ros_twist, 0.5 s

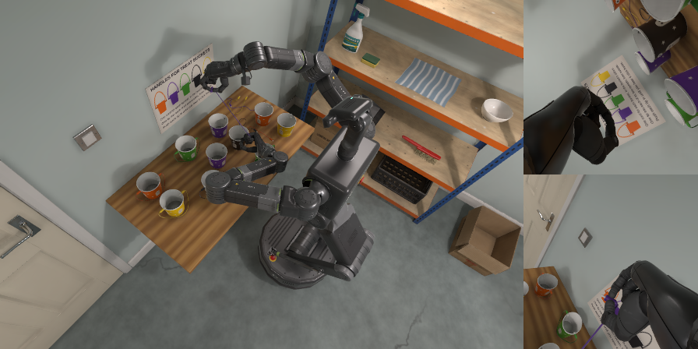R 533 140 1350, 25 18 -95, 78 55 31, 0, tips 18 36 106, 19 54 108, 6 45 62, -10 43 56, -22 42 51. L 444 83 1052, 86 50 -12, -50 87 0, 0, tips 17 -40 106, 20 -49 107, 7 -45 63, -10 -43 56, -22 -42 51. Base. Camera -79 730 2143, 26 -45 -85, -80 -60 7

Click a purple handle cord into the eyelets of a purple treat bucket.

right_twist: {linear: {x: 0.002, y: 0.001, z: 0.003}, angular: {x: 0.00, y: 0.00, z: 0.00}}
right_gripper: {position: 0.000}
right_thumb: {thumb_x: 0.000, thumb_y: 0.000, thumb_z: 0.000}
right_index: {index_x: 0.000, index_y: 0.000, index_z: 0.000}
right_middle: {middle_x: 0.000, middle_y: 0.000, middle_z: 0.000}
right_ring: {ring_x: 0.000, ring_y: 0.000, ring_z: 0.000}
right_little: {little_x: 0.000, little_y: 0.000, little_z: 0.000}
left_twist: {linear: {x: 0.000, y: 0.000, z: 0.000}, angular: {x: 0.00, y: 0.00, z: 0.00}}
left_gripper: {position: 0.000}
left_thumb: {thumb_x: 0.000, thumb_y: 0.000, thumb_z: 0.000}
left_index: {index_x: 0.000, index_y: 0.000, index_z: 0.000}
left_middle: {middle_x: 0.000, middle_y: 0.000, middle_z: 0.000}
left_ring: {ring_x: 0.000, ring_y: 0.000, ring_z: 0.000}
left_little: {little_x: 0.000, little_y: 0.000, little_z: 0.000}
cmd_vel: {linear: {x: 0.000, y: 0.000}, angular: {z: 0.000}}
